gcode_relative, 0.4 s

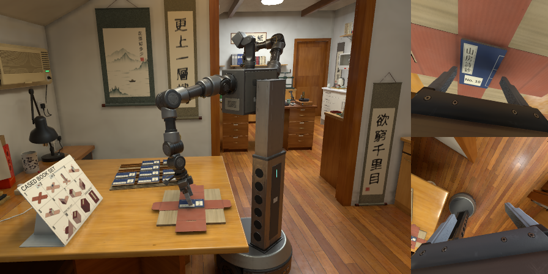R 416 -451 579, 0 0 -100, 0 -100 0, 110. L -49 613 48, -21 -23 -95, 74 -67 0, 97. Base. Camera -1046 1444 706, 70 -67 -25, -69 -72 -2

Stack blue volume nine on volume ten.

T2 G91 G1 X73.8 Y-28.6 Z20.1 A0.2 B-0.1 C1.7 S97.3
